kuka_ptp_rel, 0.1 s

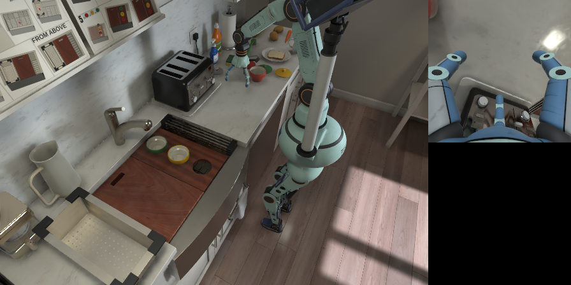R joints 12 15 115 2 46 -104, 418 -88 390, 0 1 -100, -1 100 1, 124, tips 0 -70 147, 61 35 147, -61 35 147. Torso joints 320. Base. Camera -139 1147 1299, 35 -59 -73, -87 -50 -1

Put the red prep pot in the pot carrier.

PTP_REL {A1 3.06, A2 0.61, A3 -1.14, A4 0.26, A5 0.58, A6 -3.22}
